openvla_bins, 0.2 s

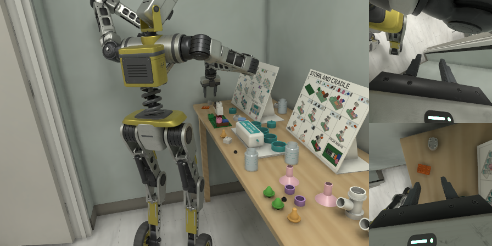R 158 -175 1688, 3 80 60, 98 -14 15, 52. L -280 -315 1447, -46 89 1, -85 -45 28, 46. Base. Camera 552, -9 -93 -36

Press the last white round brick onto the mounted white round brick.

132 127 166 144 130 132 120 128 128 128 128 128 128 106 128 128 128
